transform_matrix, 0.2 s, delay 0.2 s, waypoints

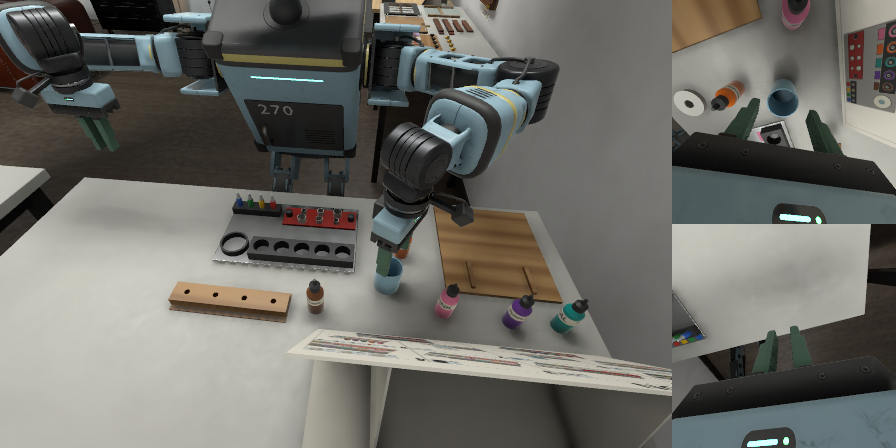R 373 -355 169, 1 0 -100, -5 -100 0, 19. L 552 259 96, 0 0 -100, 86 -51 0, 66. Base. Camera 925 183 543, -70 -5 -71, -10 100 2
right matrix: 0.999 -0.052 0.006 0.373 -0.052 -0.999 0.003 -0.355 0.006 -0.003 -1.000 0.169; gripper: 0.019
left matrix: 0.508 0.861 0.005 0.552 0.861 -0.508 0.002 0.259 0.004 0.003 -1.000 0.096; gripper: 0.066
base: 0.000 0.000 0.000

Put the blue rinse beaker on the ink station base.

right matrix: 0.999 -0.054 0.005 0.372 -0.054 -0.998 0.009 -0.354 0.004 -0.010 -1.000 0.170
left matrix: 0.508 0.862 0.007 0.551 0.862 -0.508 0.003 0.258 0.006 0.004 -1.000 0.090
